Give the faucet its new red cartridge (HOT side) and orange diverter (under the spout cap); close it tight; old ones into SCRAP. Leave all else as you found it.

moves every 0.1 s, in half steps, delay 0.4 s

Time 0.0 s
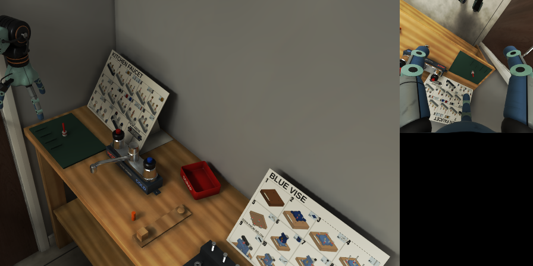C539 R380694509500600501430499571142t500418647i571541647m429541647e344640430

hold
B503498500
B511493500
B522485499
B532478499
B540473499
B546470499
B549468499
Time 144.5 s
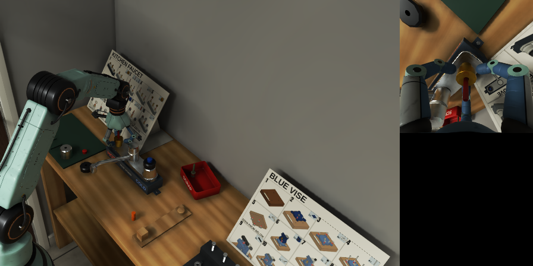C539 R446761547500600500554500584042t500471633i524514632m475514632e414659476

R500500500500392500500
R500500500500390500500
R500500500500390502500
R500500500500392502500
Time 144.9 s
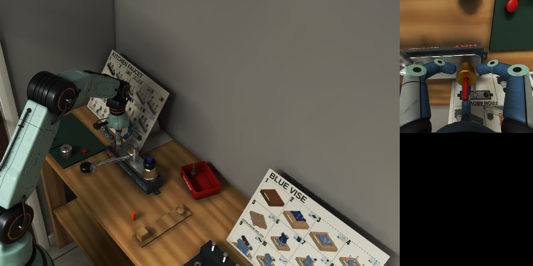C539 R446761547500600500474500597042t500471633i524514632m475514632e414659476

R500500500500390500500
R500500500500390500500
R500500500500390500500
R500500500500390500500
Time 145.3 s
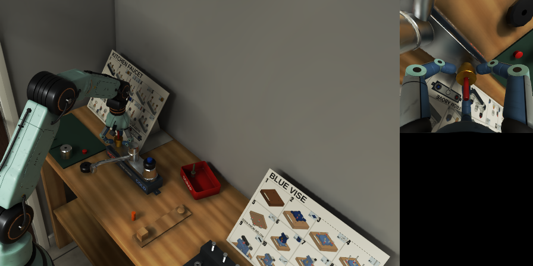C539 R446761547500600500411500546042t500471633i524514632m475514632e414659476

R500500500500390500500
R500500500500400500500
R500500498500440500500
R500500498500480500500
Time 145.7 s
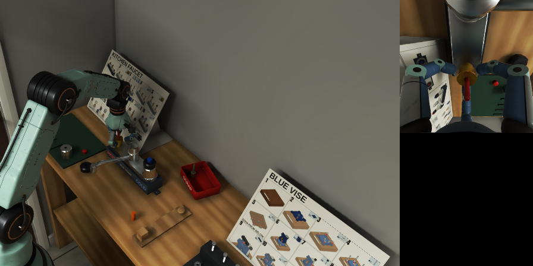C539 R446761547500600500406500466042t500471633i524514632m475514632e414659476

hold
hold
Rt500506500i496498500m504498500
hold
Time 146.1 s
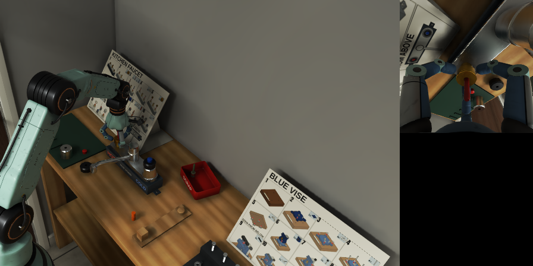C539 R446761547500600500440500420042t500471633i524514632m475514632e414659476

Rm504498500
Rt500498500i496498500m504498500
Rt500499500i499499500m501499500
Rt500503498i495497497m506497497
R500500502t500508495i490494493m511494493
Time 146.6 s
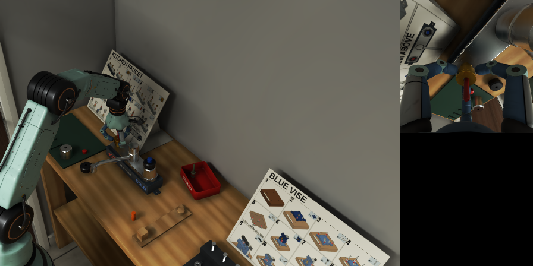C539 R446761547500600500440500420035t500475633i522513632m477513632e414659476

Rt500510494i487493491m513493491
R500498500500510500500t500508495i488493492
R500498500500550500500t500508497i488493493m512493493
R500498500500590500500
R500498500500608500500
R500498500500610500500t500508496m511492493
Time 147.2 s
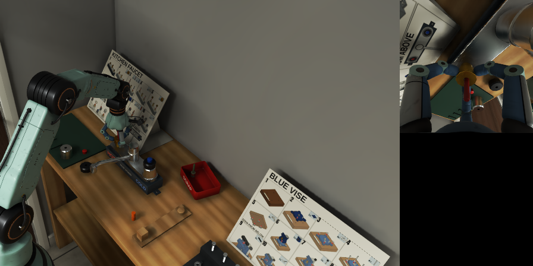C539 R446761547500600500440500420031t500476631i520512631m480512632e414659476

R500498500500610498500
R500498500500610498500
R500498500500608500500
R502498500500608500500
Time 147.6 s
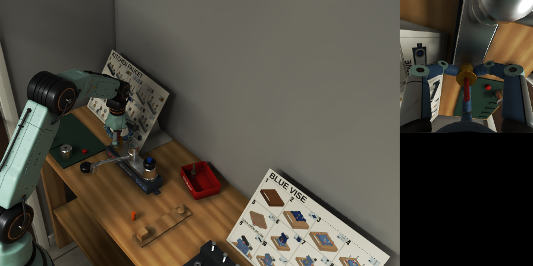C539 R445761547500600500406500465030t500477632i520511631m481512632e414659476

R500498500500610500500
R500498500500610500500
R500498500500612500500i487495493
R500498500500612500500
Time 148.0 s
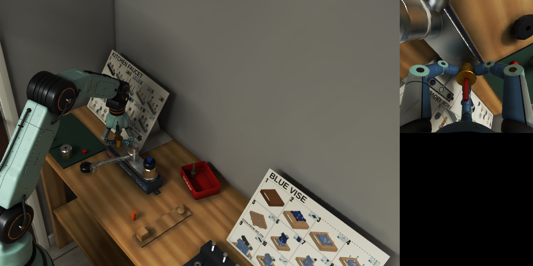C539 R445761547500600500411500545030t500477632i520511631m481512632e414659476

R500498500502612500500
R500498500502608498500
R500498500500610498500
R500498500500610500500
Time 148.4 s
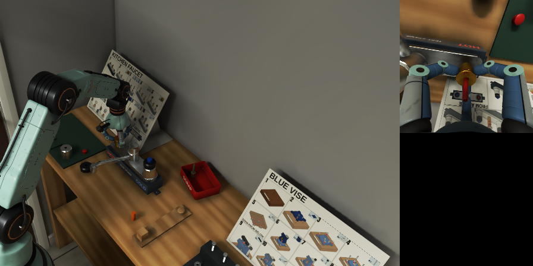C539 R446761547500600500473500596030t500477632i520511631m481512632e414659476

R500498500500610500500
R500498500500608500500
R500498500500610498500
R500498500500612498500
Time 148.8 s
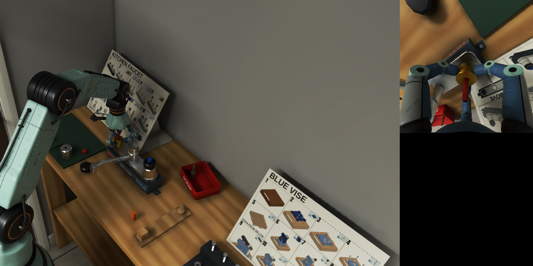C539 R446761547500600500553500585030t500477632i520511631m480512632e414659476

R500498500500610500500
R500498500500610500500
R500498500500610498500
R500498500500610498500
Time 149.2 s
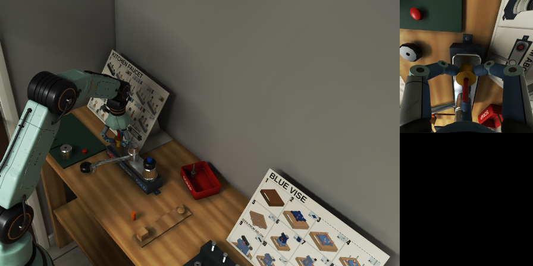C539 R446761547500600500600500507030t500477632i520511631m480512632e414659476

R500498500500612498500
R500498500500610500500
R500498500500610500500i487496493
R500498500500598498500
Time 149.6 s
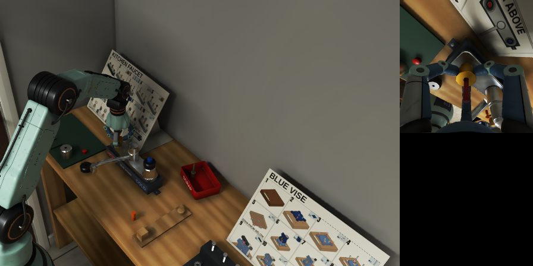C539 R446761547500600500579500439030t500477632i520511631m480512632e414659476

R500498500500558498500
R500498500500520500500
hold
hold
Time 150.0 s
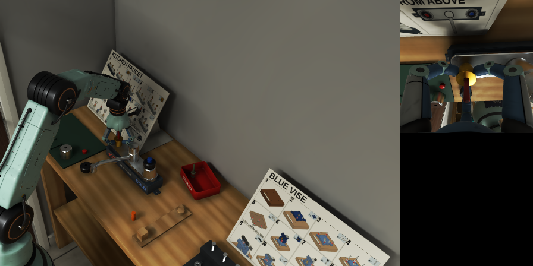C539 R446761547500600500507500400030t500477632i520511632m480512632e414659476

hold
hold
hold
R500496500
hold
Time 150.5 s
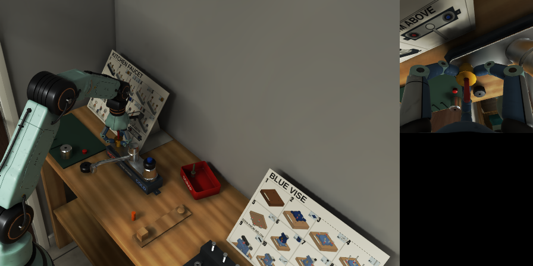C539 R446761547500600500481500402030t500477632i519512632m480512632e414659476

hold
Rt500505497i491496495m508494495
Rt500502499i497499499m503498499
Rt500499500i501501500m499501500
Rt500497500i503502500m497502500
Rt500495499i503502499m497502499
Rt500496500
Ri502501500m498501500
hold
R500502500500490500500i502500501
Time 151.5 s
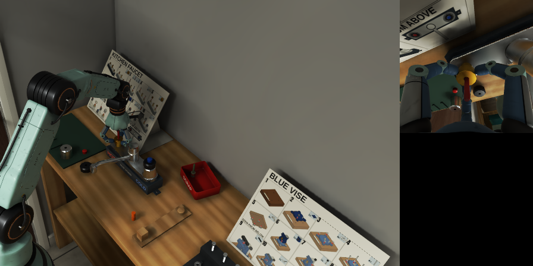C539 R446761547500600500481500402036t500474632i522513632m478513633e414659476

R500500500500450500500
R500500500500410500500
R500500500500394500500
R500500500500390500500
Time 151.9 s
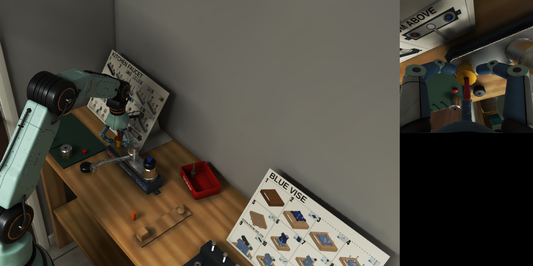C539 R446761547500600500482500402041t500471632i524514632m476514632e414659476

R500500500500390502500
R500500500498392502500
R500500500500390500500
R500500500500390500500
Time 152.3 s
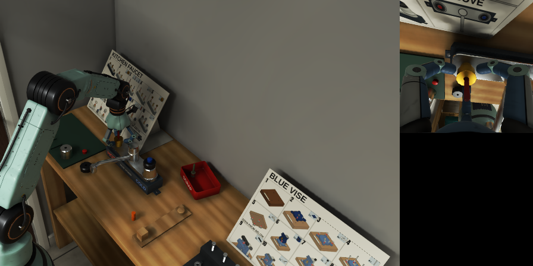C539 R446761547500600500547500412042t500471632i525514632m476515632e414659476

R500500500500390500500
R500500500500390500500
R500500500500390502500
R500500500500390502500
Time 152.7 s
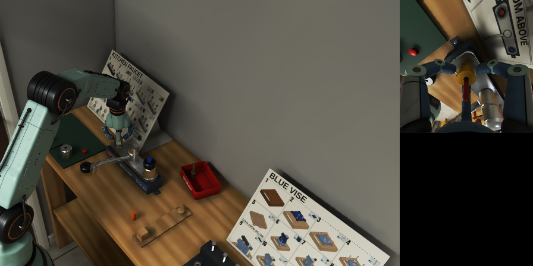C539 R446761547500600500597500475042t500471632i525514632m475515632e414659476

R500500500500392500500
R500500500500392500500
R500500500500390500500
R500500500500390500500
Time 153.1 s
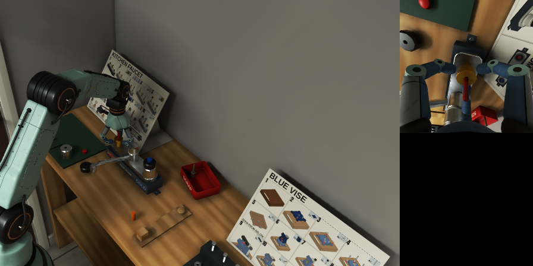C539 R446761547500600500583500555042t500471632i525514632m475515632e414659476

R500500500498390500500
R500500500498390500500
R500500500500390500500
R500500500500390500500
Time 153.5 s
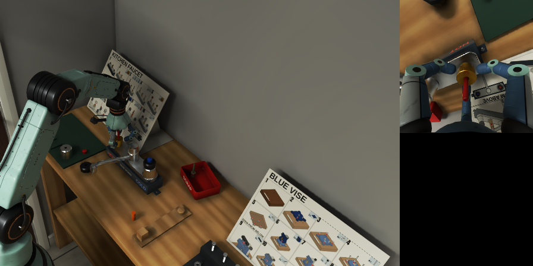C539 R446761547500600501516499599042t500471632i525514632m475515632e414659475

R500500500500390500500
R500500500500392502500
R500500500500392500500
R500500500500390500500
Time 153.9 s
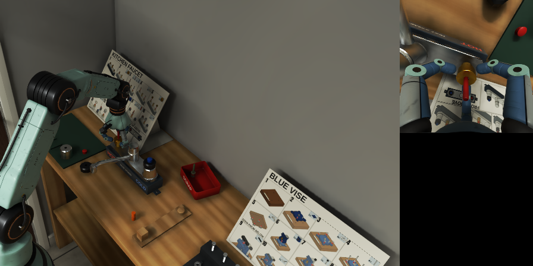C539 R446761547500600500437500578042t500471632i525514632m475515632e414659476

R500500500500390500500
R500500500500390500500
R500500500500392500500
R500500500500400500500
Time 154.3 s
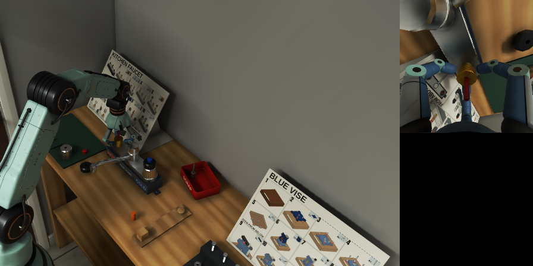C539 R446761547500600500400500506042t500471632i525514632m475515632e414659476

R500500500500440500500
R500500500500480500500
hold
hold
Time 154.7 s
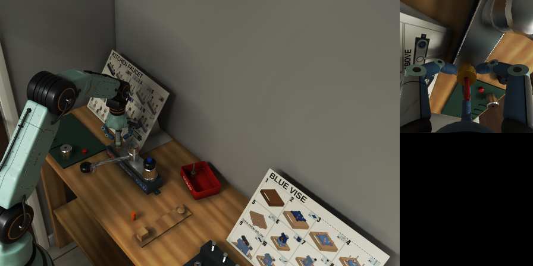C539 R446761547500600500427500432042t500471632i525514632m475515632e414659476

hold
hold
R500502500
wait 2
Rt500502500i499500500m501499500
Rt500506500i496498500m504497500
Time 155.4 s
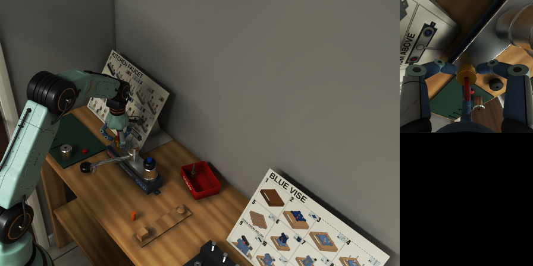C539 R446761547500600500440500420042t500471632i525514632m475515632e414659476

hold
Ri496498500m504498500
Rt500498500i496498500m500500501
Rt500503498i493496496m507496496
Rt500513492i482490486m519489486
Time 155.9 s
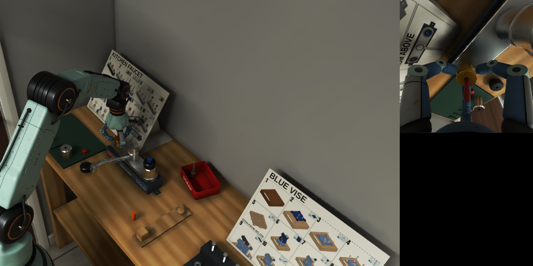C539 R446761547500600500440500420036t500475632i523513632m477513632e414659476

Rt500516491i478488483m522487483
Ri479488484
R500498500500526500500i480488485m521488485
R500498500500566500500
R500498500500590500500i479489485m520488485
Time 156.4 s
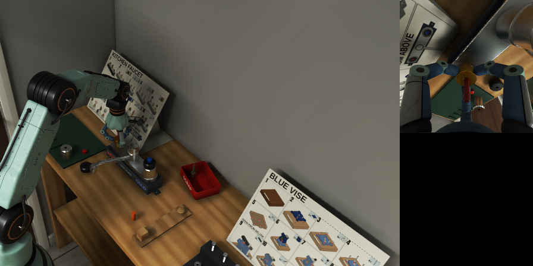C539 R446761547500600500440500420031t500477631i520511631m480511632e414659476

R502498500498598500500t500515490i477489483m521487483
R502498500498600500500t500518488i475488480m523485480
R500498500500598500500t500520487i472486477m525484477
R500498500500598500500t500520486i471486476m526483476
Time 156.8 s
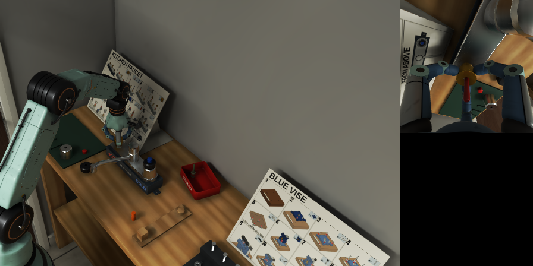C539 R445761547500600501418500443030t500477632i521510632m481512632e414659476

R500498500500598500500i471486475
R500498500500598500500
R500498500500598500500
R500498500500586500500
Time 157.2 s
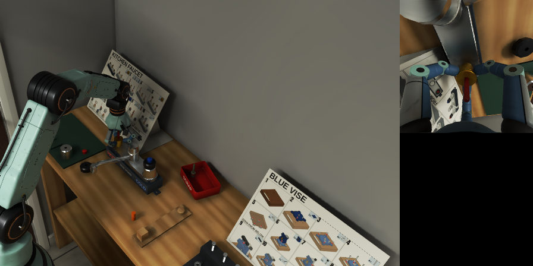C539 R446761547500600500401500514030t500477632i521510632m481512632e414659476

R500498500500564500500
R500498500500550500500
R500498500500546500500
R500498500500542500500
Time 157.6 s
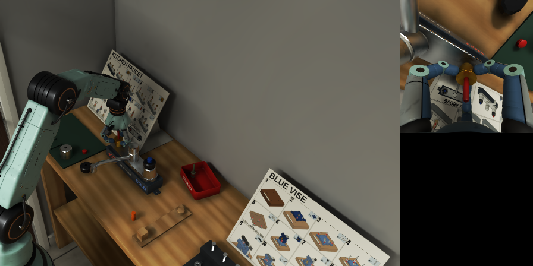C539 R446761547500600500436500577030t500477632i521510632m481512632e414659476

R500498500502540500500t500519487i472488478m524483479
R500498500502528500500t500516490i475491483m519485484
R500498500500512500500
Rt500518488i473490480m522484480
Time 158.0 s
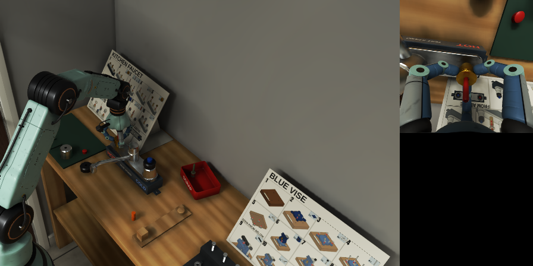C539 R446761547500600500470500595030t500477632i521510632m481512632e414659476

Rt500520486i471488477m524482477
Rt500521485i470488475m525482476
hold
hold
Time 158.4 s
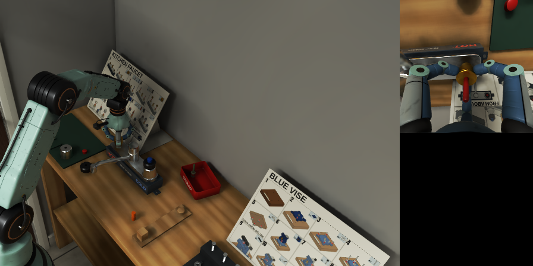C539 R446761547500600500486500599030t500477632i521510632m481512632e414659476

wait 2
R500498500500510500500
R500498500500522500500
R500498500500526500500
R500498500500526500500
R500498500500526500500
R500498500500526500500i469489475m524481475
R498498500500526500500
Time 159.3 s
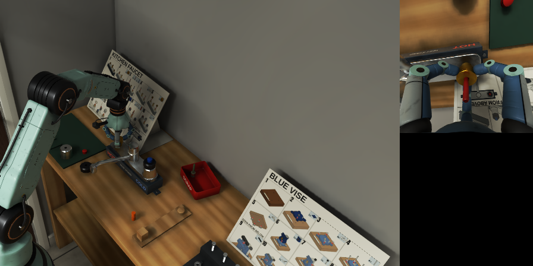C539 R446761547500600500499500600030t500477632i521510632m482513632e414659476

R498496500500524498500
R500496500500514500500
R500496500502506500500t500520484i469491475m523479475
hold
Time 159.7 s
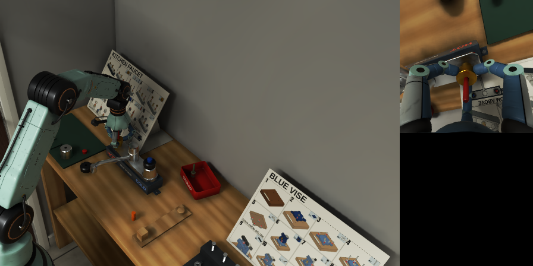C539 R446761547500600500515500599030t500477632i522509632m482513632e414659476

R500496500500502500500
Ri468492476m523478476
hold
R500496500500504500500
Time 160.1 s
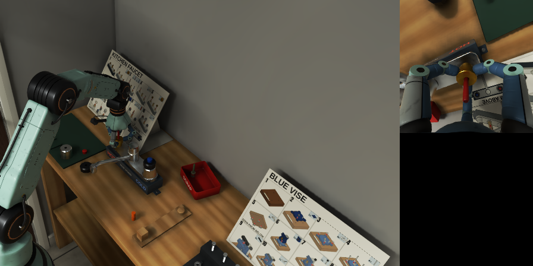C539 R446761547500600500523500597030t500477632i521509632m482514632e414659476

R500498500500514500500
R500498500500526500500
R500498500500532500500i468493475m522477475
R500498502500530500500
